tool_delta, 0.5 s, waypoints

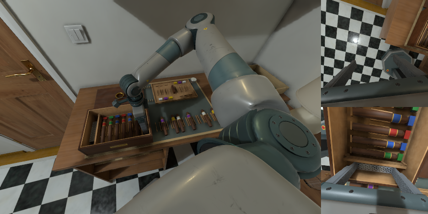R -88 550 350, 9 100 2, -21 0 98, 119. L -556 332 42, 0 100 0, 80 0 60, 128. Base. Head -37 50. Camera 1434, 0 77 64, 100 0 0

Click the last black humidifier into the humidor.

R497500508500511500490 L500500500500500500500 B500500500 E501500
